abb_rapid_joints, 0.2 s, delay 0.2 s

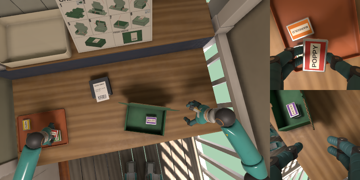R joints 105 61 -64 73 -76 87 -123, 617 -192 216, 8 29 -95, 94 -35 -3, 49, tips 0 -33 146, 12 32 147, -12 33 147. L joints 61 92 -46 84 -94 82 3, 482 563 83, 2 15 -99, 99 -12 0, 40, tips 0 28 145, 12 -29 146, -12 -29 147. Torso joints 421. Base. Camera 601 95 1089, 14 -1 -99, 2 -100 1
T_ROB_R: MoveAbsJ [105.0,61.1,-64.5,72.7,-75.9,86.5,-122.7], vmax, fine, tool0;
T_ROB_R: g_MoveTo 49.1;
T_ROB_R: Set_thumb [0.0,-33.5,145.8];
T_ROB_R: Set_index [11.5,32.3,146.6];
T_ROB_R: Set_middle [-11.5,33.1,146.7];
T_ROB_L: MoveAbsJ [61.1,92.4,-45.8,83.6,-93.8,82.2,2.7], vmax, fine, tool0;
T_ROB_L: g_MoveTo 40.2;
T_ROB_L: Set_thumb [0.0,28.5,144.9];
T_ROB_L: Set_index [11.5,-28.7,146.5];
T_ROB_L: Set_middle [-11.5,-28.9,146.6];
Set_torso [421.3];
Set_base [0.0,0.0,0.0];

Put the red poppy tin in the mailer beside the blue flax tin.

T_ROB_R: MoveAbsJ [104.8,61.1,-64.5,72.7,-75.9,86.4,-122.8], vmax, fine, tool0;
T_ROB_R: g_MoveTo 49.6;
T_ROB_R: Set_thumb [0.0,-33.8,145.9];
T_ROB_R: Set_index [11.5,32.7,146.7];
T_ROB_R: Set_middle [-11.5,33.5,146.8];
T_ROB_L: MoveAbsJ [69.1,85.5,-46.8,94.6,-98.3,87.9,0.2], vmax, fine, tool0;
T_ROB_L: g_MoveTo 25.2;
T_ROB_L: Set_thumb [0.0,7.9,137.9];
T_ROB_L: Set_index [11.5,-11.6,142.3];
T_ROB_L: Set_middle [-11.5,-11.8,142.4];
Set_base [0.1,0.0,0.0];
